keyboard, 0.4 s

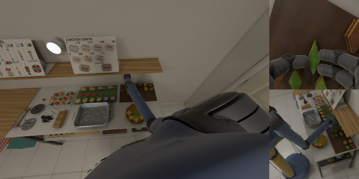R -75 907 672, 0 100 1, -43 0 90, 16, tips 0 -21 159, 15 17 160, -15 17 159. Base. Head -29 52. Camera 949, 0 79 62, 100 0 0

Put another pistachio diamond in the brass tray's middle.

> d5 r9 s54 x15
